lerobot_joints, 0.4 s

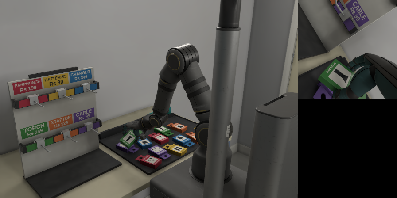R joints -15 23 -17 137 -16 -37 4, 496 15 84, 36 -7 -93, 91 25 33, 51, tips 12 6 104, 17 69 105, 3 69 105. Torso joints 580. Base. Camera -415 714 682, 70 -63 -34, -67 -75 0
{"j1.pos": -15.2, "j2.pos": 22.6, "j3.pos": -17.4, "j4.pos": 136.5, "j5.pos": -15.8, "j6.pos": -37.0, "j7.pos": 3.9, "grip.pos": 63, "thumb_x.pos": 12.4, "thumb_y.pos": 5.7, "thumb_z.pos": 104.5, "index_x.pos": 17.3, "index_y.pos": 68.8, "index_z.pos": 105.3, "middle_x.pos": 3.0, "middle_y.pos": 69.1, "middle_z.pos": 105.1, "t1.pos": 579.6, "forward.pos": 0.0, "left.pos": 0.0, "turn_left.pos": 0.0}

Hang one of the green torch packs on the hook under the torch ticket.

{"j1.pos": -31.4, "j2.pos": 23.3, "j3.pos": -14.3, "j4.pos": 140.2, "j5.pos": -1.3, "j6.pos": -43.3, "j7.pos": -17.3, "grip.pos": 45, "thumb_x.pos": 12.7, "thumb_y.pos": 19.7, "thumb_z.pos": 103.5, "index_x.pos": 17.0, "index_y.pos": 59.5, "index_z.pos": 104.5, "middle_x.pos": 3.3, "middle_y.pos": 63.9, "middle_z.pos": 104.3, "t1.pos": 579.6, "forward.pos": 0.0, "left.pos": 0.1, "turn_left.pos": 0.0}
